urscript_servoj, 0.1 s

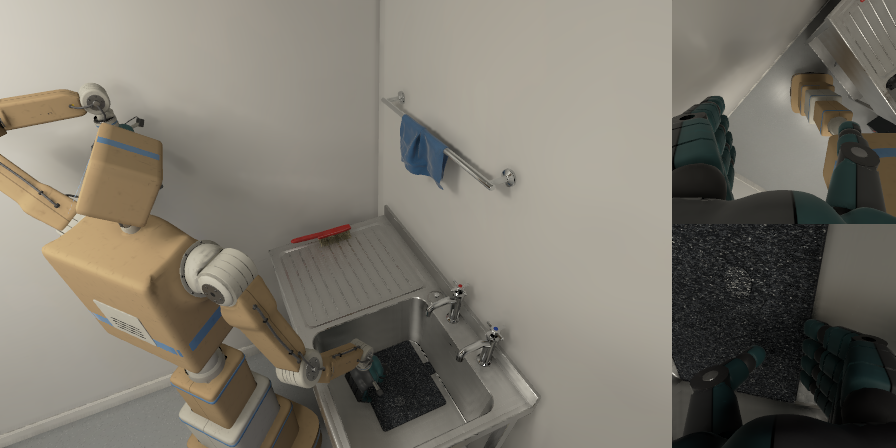R joints -3 20 50 21 -42 -153, 284 -477 651, 11 -11 -99, -75 64 -16, 54, tips 0 -42 180, 43 38 183, 14 38 183, -14 38 183, -43 38 183. L joints 24 133 127 -41 86 -57, 281 340 1447, 0 0 -100, 0 -100 0, 156, tips 0 97 180, 43 -93 183, 14 -93 183, -14 -93 183, -43 -93 183. Torso joints 732. Camera -364 -722 2098, 67 35 -66, 41 -91 -7
servoj([-0.0482, 0.3535, 0.8751, 0.3628, -0.7404, -2.6682]) # right
rq_move(167) # right
set_thumb([0.000, -0.042, 0.180]) # right
set_index([0.043, 0.038, 0.183]) # right
set_middle([0.014, 0.038, 0.183]) # right
set_ring([-0.014, 0.038, 0.183]) # right
set_little([-0.043, 0.038, 0.183]) # right
servoj([0.4256, 2.3171, 2.2249, -0.7211, 1.4949, -0.9866]) # left
rq_move(0) # left
set_thumb([0.000, 0.097, 0.180]) # left
set_index([0.043, -0.093, 0.183]) # left
set_middle([0.014, -0.093, 0.183]) # left
set_ring([-0.014, -0.093, 0.183]) # left
set_little([-0.043, -0.093, 0.183]) # left
set_torso([0.732])

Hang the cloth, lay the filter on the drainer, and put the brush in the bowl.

servoj([-0.0415, 0.3422, 0.8748, 0.3664, -0.7530, -2.6844]) # right
rq_move(168) # right
set_index([0.043, 0.036, 0.183]) # right
set_middle([0.014, 0.037, 0.183]) # right
servoj([0.4294, 2.3119, 2.2253, -0.7236, 1.4989, -0.9832]) # left
